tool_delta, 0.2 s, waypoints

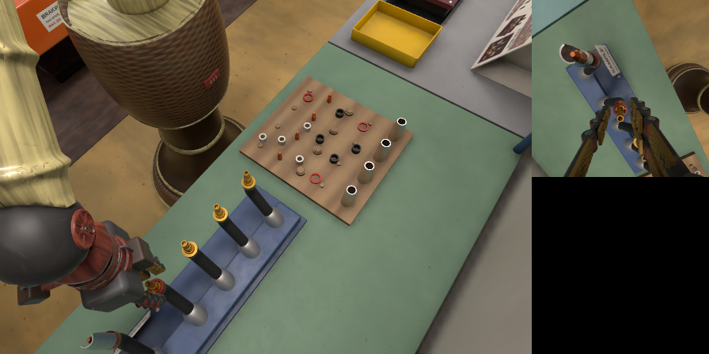R -209 552 82, 0 100 0, -42 0 91, 36. Camera 711, -4 90 44, 100 5 0

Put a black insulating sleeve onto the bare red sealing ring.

R499499483500500500500
